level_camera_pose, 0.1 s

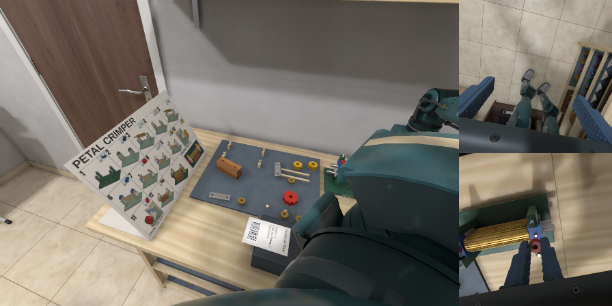R 524 448 471, 0 100 1, 96 1 -29, 15. L -466 291 -59, 0 100 0, 32 0 95, 110. Base. Head -42 41. Camera 589, 0 66 75, 100 0 0
R631612368500600501596501471015 L384573235500600500532500595110 B500500500 E500500

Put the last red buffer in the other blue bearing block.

R631615368500600501596501471000
